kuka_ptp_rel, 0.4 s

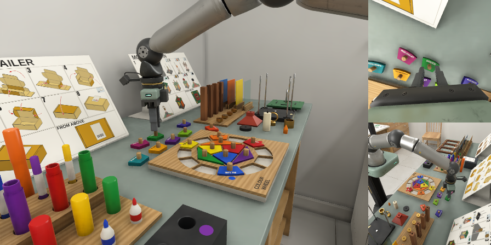R joints 16 66 27 56 -28 64 -17, 725 -52 825, 0 0 -100, 44 -90 0, 28. Torso joints 503. Base. Camera 284 486 1040, 50 -81 -29, -85 -52 -3

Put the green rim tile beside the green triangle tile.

PTP_REL {A1 -0.20, A2 1.36, A3 -0.49, A4 0.02, A5 -0.19, A6 -1.46, A7 0.10}
